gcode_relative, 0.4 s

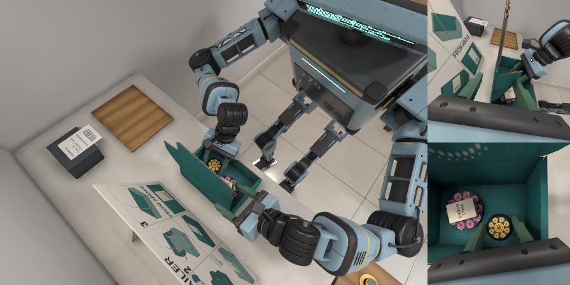R 542 -37 21, 39 17 -91, 39 -92 -1, 54. L 610 105 157, 13 -85 -51, -99 -15 0, 68. Base. Camera 800 224 811, -34 -36 -87, -79 61 6

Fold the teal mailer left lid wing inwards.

T1 G91 G1 X0.0 Y0.0 Z0.0 A0.0 B0.0 C0.0 S44.3
T2 G91 G1 X1.7 Y-9.0 Z0.0 A0.0 B0.0 C0.0 S67.7
